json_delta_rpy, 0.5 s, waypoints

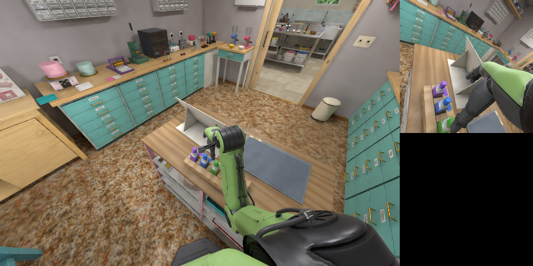R 469 -175 280, 11 -1 -99, 99 -9 11, 96, tips 15 -12 123, 24 106 124, 6 106 126, -10 40 66. Base. Head -17 46. Camera 127 -24 746, 66 -21 -72, -30 -95 0

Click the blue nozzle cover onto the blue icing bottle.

{"done": true}
